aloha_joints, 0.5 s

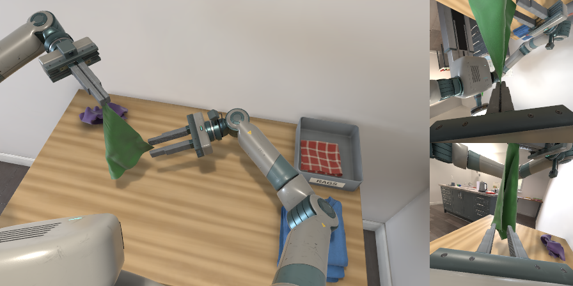R joints 54 15 -61 79 -52 69 -77, 534 146 178, -47 86 -18, 88 48 0, 32. L joints 78 56 -67 91 164 -93 102, 489 220 412, -55 -82 -17, 83 -55 0, 2. Torso joints 714. Base. Camera 55 -149 961, 57 13 -81, 26 -97 2
[1.366, 0.984, -1.174, 1.587, 2.863, -1.628, 1.786, 0.02, 0.950, 0.268, -1.061, 1.375, -0.907, 1.208, -1.340, 0.25, 0.714, 0.000, 0.000, 0.000]

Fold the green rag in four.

[1.367, 0.984, -1.174, 1.587, 2.863, -1.628, 1.786, 0.02, 0.941, 0.256, -1.063, 1.376, -0.912, 1.195, -1.341, 0.18, 0.714, 0.000, 0.000, 0.000]
